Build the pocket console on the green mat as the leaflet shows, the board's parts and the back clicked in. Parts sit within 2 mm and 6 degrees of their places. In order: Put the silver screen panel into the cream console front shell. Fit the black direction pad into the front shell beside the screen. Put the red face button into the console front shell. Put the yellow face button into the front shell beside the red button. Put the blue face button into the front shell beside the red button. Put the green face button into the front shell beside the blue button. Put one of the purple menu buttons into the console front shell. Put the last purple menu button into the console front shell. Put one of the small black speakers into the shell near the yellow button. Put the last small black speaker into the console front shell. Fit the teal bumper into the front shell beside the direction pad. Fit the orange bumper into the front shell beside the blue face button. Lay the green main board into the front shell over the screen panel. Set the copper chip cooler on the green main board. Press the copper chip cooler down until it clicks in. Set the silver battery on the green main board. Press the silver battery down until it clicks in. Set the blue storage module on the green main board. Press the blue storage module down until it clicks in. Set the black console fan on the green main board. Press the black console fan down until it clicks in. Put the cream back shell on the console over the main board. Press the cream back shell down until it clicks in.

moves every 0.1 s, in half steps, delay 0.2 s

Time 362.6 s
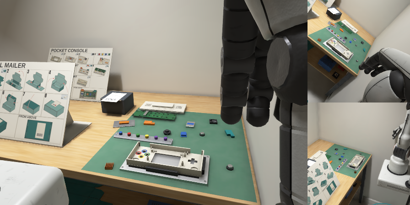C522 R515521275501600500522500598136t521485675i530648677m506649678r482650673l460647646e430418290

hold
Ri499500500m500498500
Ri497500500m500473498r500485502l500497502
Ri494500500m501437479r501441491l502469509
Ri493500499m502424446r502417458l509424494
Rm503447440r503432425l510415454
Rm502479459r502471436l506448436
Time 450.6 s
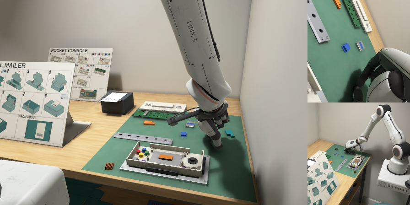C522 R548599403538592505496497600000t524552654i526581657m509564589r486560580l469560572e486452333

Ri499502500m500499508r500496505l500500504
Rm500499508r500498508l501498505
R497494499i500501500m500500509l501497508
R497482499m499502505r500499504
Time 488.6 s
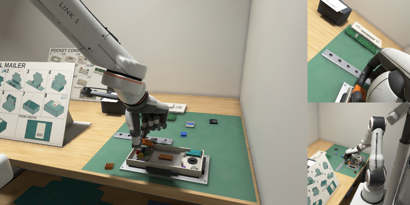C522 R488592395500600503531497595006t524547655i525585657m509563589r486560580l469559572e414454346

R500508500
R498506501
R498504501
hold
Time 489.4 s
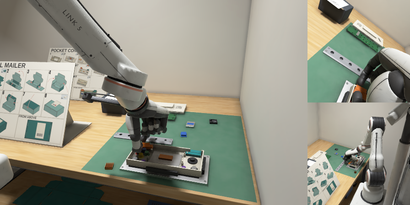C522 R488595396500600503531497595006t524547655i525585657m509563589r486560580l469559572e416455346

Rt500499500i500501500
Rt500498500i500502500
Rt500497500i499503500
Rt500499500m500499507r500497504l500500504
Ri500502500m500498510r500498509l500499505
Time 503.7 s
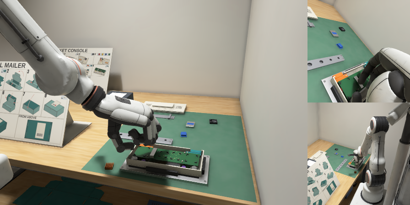C522 R486587380514599504596485525010t524544655i525589657m509562605r486557594l469556584e391445344

R482502498502476499500
R484502498500472500500
R480502497500468500500
R480500497500468500500
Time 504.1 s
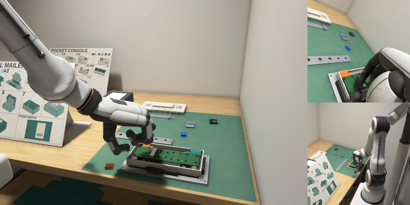C522 R483587380514599507590484541010t525544655i525589657m509562605r486557594l469556584e390445342

R477502496501466502500
R477502496501464502500
R477502496499464503500
R480502497497464503500
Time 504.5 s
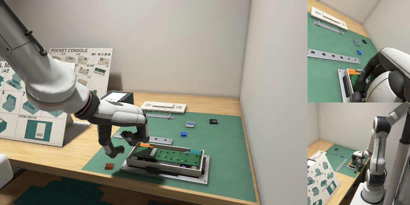C522 R477588379512599510574485565010t525544655i525589657m509562605r486557594l469556584e391445339

R480502497497464503500
R480502497497464503500
R478502498497464503500
R480504497496464501500
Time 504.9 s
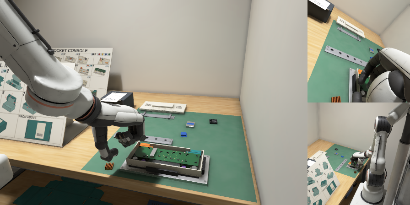C522 R472588378507599510554487583010t524544655i525589657m509562605r486557594l469556584e395446338

R480506497494466502500
R480508499493466503500
R480510499493464503500
R485512500494464502500
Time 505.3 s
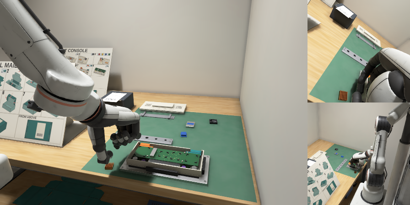C522 R467590377504600508530492595010t525544655i525589657m509562605r486557594l469556584e399447338

R489516500494466502500
R494512500496478501500
R496504501498492501500
hold
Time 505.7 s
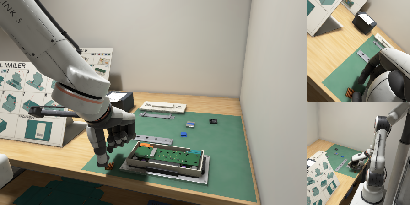C522 R465592377501600504507496600010t525544655i525589657m509562605r486557594l469556584e403448338

hold
R498518501
R498536501499500498500
R498534501
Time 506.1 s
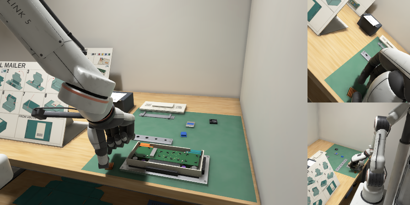C522 R464593377501600503504497600010t525544655i525589657m509562605r486557594l469556584e404449339

R498520501
R498508501
R498502501
hold
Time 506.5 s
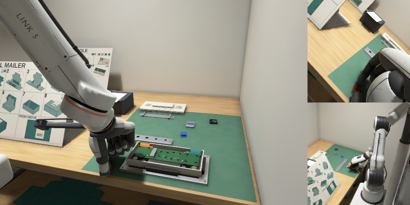C522 R464600377501600502504498600010t525544655i525589657m509562605r486557594l469556584e410451339

hold
Rt500505500i501495500
hold
Ri500494500
Rt500499500i500498500
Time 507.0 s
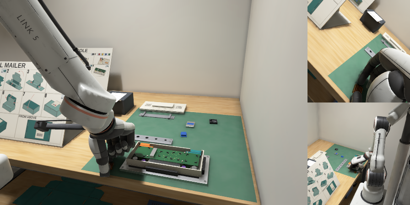C522 R464600377502600502504497600004t525548655i526586657m509562605r486557594l469556584e410451339

Rt500501498i500497498m500500499r500500499l501500499
Rt501504497i501495497m500500496r500500496l501500497
Rt501507496i501493496m500500495l501501496
Rm500500495r500500496l501501496
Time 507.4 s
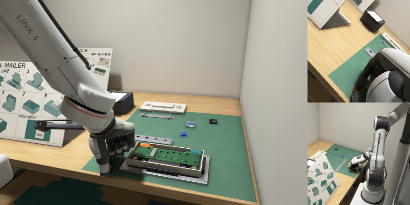C522 R464600377502600502504497600005t524547655i526584657m509562604r486557593l470556584e410451339

R500490500t500509497i501492497m500500496r500500496l501501496
R500476500m500500496r500500496
R507462502500502500500m500500496r499501496l500500497
R520454503500506500500t501508496m500500496r499501496l500500497
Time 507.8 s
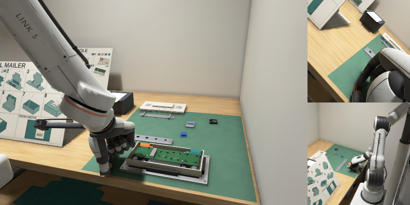C522 R464598377502600502504497600005t524547655i525584657m509562597r486557587l470557578e408450339

R542458503500510500500m500500496r500501496l500501497
R569470505501514502500m500500496r500501496l500501497
R586484505501516502500
R588492506500516500500m500501497r499502498l500501498
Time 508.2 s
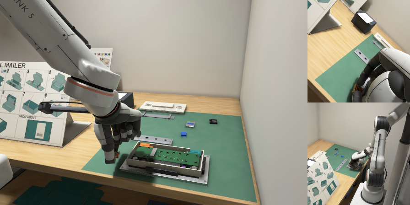C522 R471590377502600503510497600005t524547655i525584657m509562593r486558583l470558575e404449339

R591494507499516498500
R589496508501516497500
R580502507501514497500m500501499r500502499
R566508504499512498500
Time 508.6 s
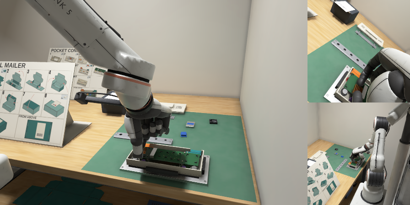C522 R494588379501600503523497597005t524547655i525584657m509563589r486560580l469559572e416454340

R545514504499510496500
R516514502
R501510502
R498504501501500497500
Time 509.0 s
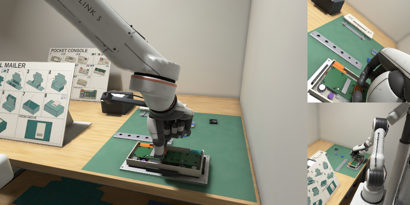C522 R504590380501600502529498596006t524547655i525584657m509564589r486561580l469559572e422458340

hold
hold
hold
hold
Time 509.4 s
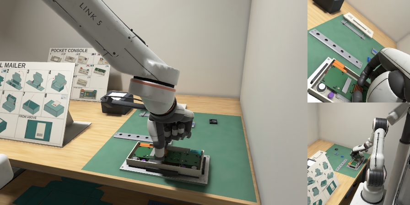C522 R504591380502600503529497596006t524547655i525584657m509564589r486561580l469559572e422459340

R496498501501502504500
R496498501502502506500
R496502501
R498502501501500502500
R498502501
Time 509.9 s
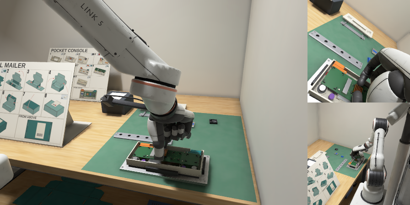C522 R504591380500600504530497595006t524547655i525584657m509564589r486561580l469559572e423459340

R500502500
hold
hold
hold
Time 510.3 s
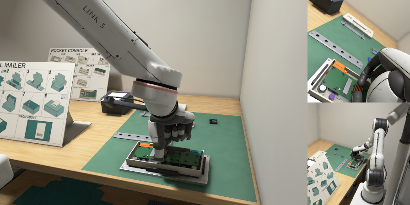C522 R504592380499600504530497595006t524547655i525584657m509564589r486561580l469559572e424460340

Rt500504498i501496498
Rt500499500i500499500
Ri500501500
Rt500498500i500502500
Rt500498500i499504500m500500501r500500501l500500501
Rt500499500m500499507r500500504l500499502
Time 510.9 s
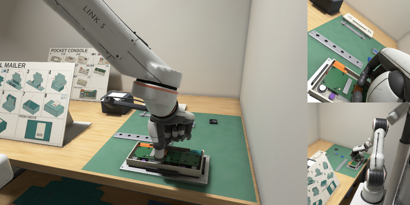C522 R504592380499600504530497595006t524547655i525584657m509564589r486561580l469559572e424460340

Rm500499508r500499506l501497507
Ri500500499m500500508r500495507l501498504
R498494501t500501500m500500508r500497508l501498507
R498488501m500500503r500499506l501499506
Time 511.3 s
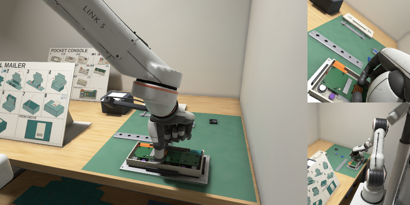C522 R504592380499600504530497595009t524545655i525588657m509563596r486560585l469557577e424460340

R502488510499500498500m500500503r500501504
R508494527500500494500m500500503r500500503
R509502529502500493500l500500501
R503506514m500500503l500500501
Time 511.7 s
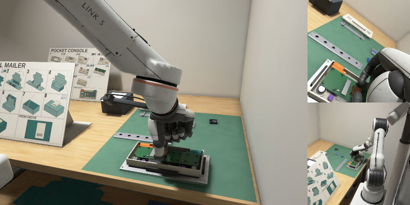C522 R504590382500600504530497595008t524546655i525588657m509563601r486558592l470556583e423459341

R498506501
R497508497
R496514495
R496522495
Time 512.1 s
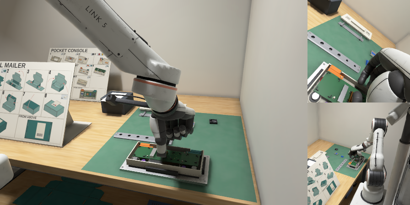C522 R506591385502600504530495595008t524546655i525588657m509562604r486557594l469555584e424459342

R497528497t500497502
R497536497
R496538500t499495505
Rt499493507
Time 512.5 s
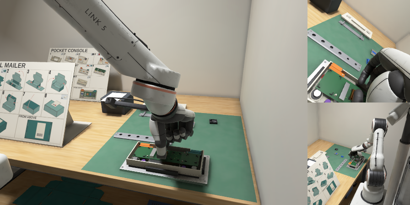C522 R506593384503600504530495595004t525550650i525588656m509562605r486557594l469555584e425460342

R495526504t499491510
R496514506t499490511
R498504507t499489511
R498498505t499489509
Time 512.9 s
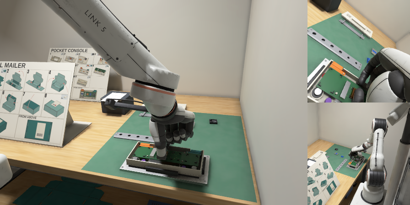C522 R506593383503600503531496595003t525550649i525587656m509562605r486557594l469555584e424460342

R496498501t498490507
R496496500t498491505
R497490499t499492504
R497482499
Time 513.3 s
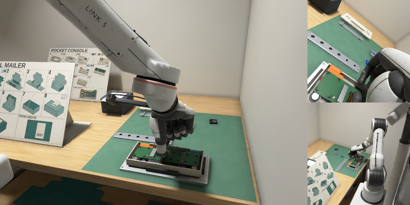C522 R506591385502600504530496595008t524545656i525588656m509562605r486557594l469555584e423460342

R497482499t500499500
R497488499t501506496
Rt501507495
Rt501506496
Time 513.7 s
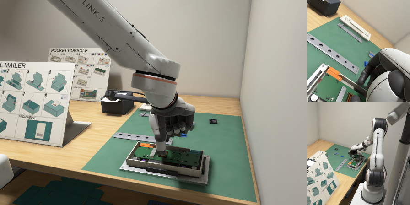C522 R506588385503600504530495595015t523539660i525588656m509562605r486557594l469555584e422458342

hold
R505500513t500494499i499507500
R516500535t499488500i499512500
R527502558i499510500
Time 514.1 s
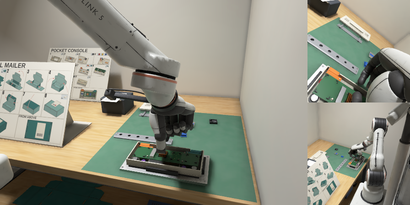C522 R506588385502600504530495595009t524545655i525588656m509562605r486557594l469555584e422458342

R539502577498500501500
R544504588
R546504594
R545502592
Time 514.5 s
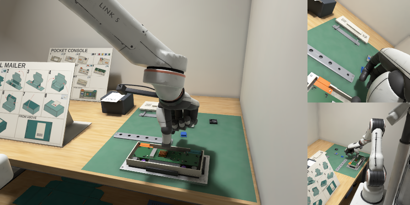C522 R513589399501600503530496595026t523534655i524599656m509562605r486557594l469555584e428464349

R548502595501500497500
R548502593
R545502592501500497500
R543504586
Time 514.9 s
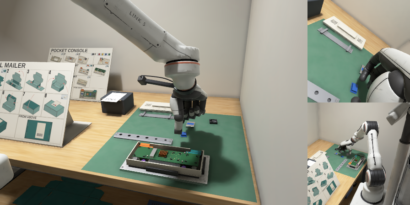C522 R523590420500600502530498595026t523534655i524599656m509562605r486557594l469555584e436474359

R535510572501500497500
R523510547
R510504520
R501498502503500497500
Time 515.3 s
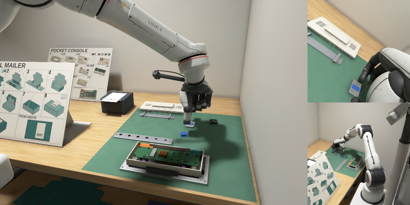C522 R531592435500600502530498596026t523534655i524599656m509562605r486557594l469555584e441483365

hold
hold
hold
hold
